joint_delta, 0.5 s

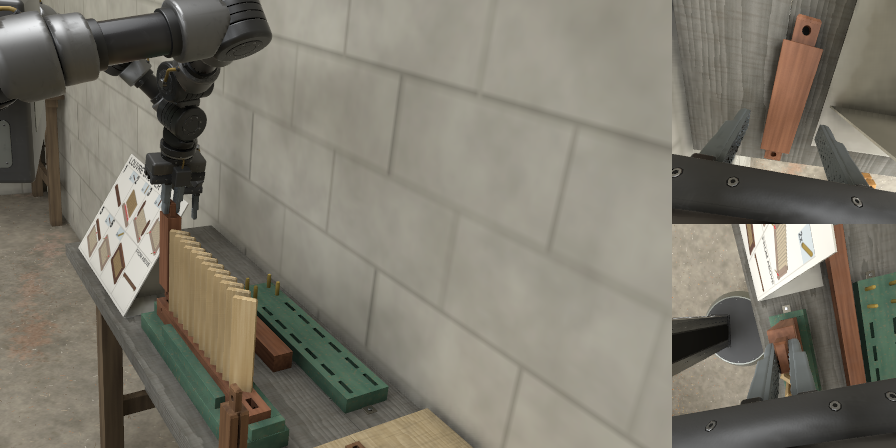R joints 104 -10 -119 108 -42 2 -77, 367 99 297, -6 25 -97, 97 24 0, 12. L joints 74 58 -120 77 -47 -1 -149, 444 553 101, 0 4 -100, -98 -18 0, 72. Torso joints 917. Base. Camera 214 -1238 790, 34 87 -35, 94 -33 10

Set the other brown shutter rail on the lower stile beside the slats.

R500501500500500501500488 L482486491474509490490500 B500500500
